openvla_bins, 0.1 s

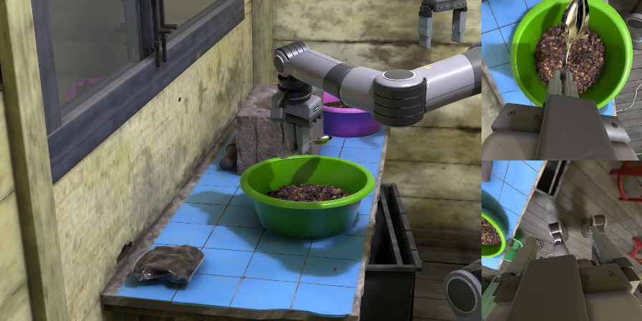R 472 -284 1889, 3 94 35, 85 -21 49, 94. L 124 -31 1696, 11 81 58, 79 28 -54, 8. Camera 747, -3 -94 -35

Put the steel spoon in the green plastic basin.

128 128 128 128 128 128 255 130 147 131 126 129 124 0
